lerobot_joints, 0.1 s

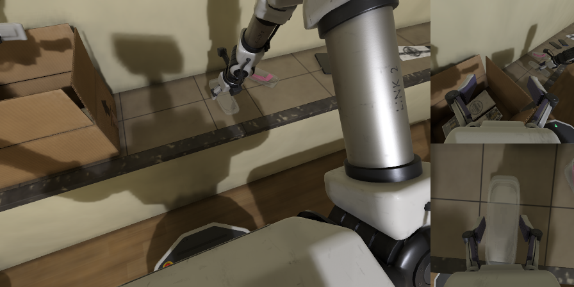R joints 135 0 109 118 -3 56, 625 -237 657, 46 5 -89, 11 -99 0, 67. L joints 168 21 112 74 -31 67, 599 216 981, 67 -62 -40, -67 -74 1, 96. Torso joints 362. Camera 120 -23 1161, 51 -18 -84, -34 -94 0
{"right_j1.pos": 135.1, "right_j2.pos": 0.0, "right_j3.pos": 109.0, "right_j4.pos": 118.1, "right_j5.pos": -3.3, "right_j6.pos": 56.4, "right_grip.pos": 70, "left_j1.pos": 168.3, "left_j2.pos": 21.0, "left_j3.pos": 112.0, "left_j4.pos": 73.6, "left_j5.pos": -30.8, "left_j6.pos": 66.8, "left_grip.pos": 100, "t1.pos": 362.3}

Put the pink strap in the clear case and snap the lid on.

{"right_j1.pos": 135.0, "right_j2.pos": 0.4, "right_j3.pos": 108.7, "right_j4.pos": 115.2, "right_j5.pos": -3.2, "right_j6.pos": 58.6, "right_grip.pos": 60, "left_j1.pos": 168.3, "left_j2.pos": 20.9, "left_j3.pos": 112.0, "left_j4.pos": 73.6, "left_j5.pos": -30.8, "left_j6.pos": 66.7, "left_grip.pos": 100, "t1.pos": 362.3}
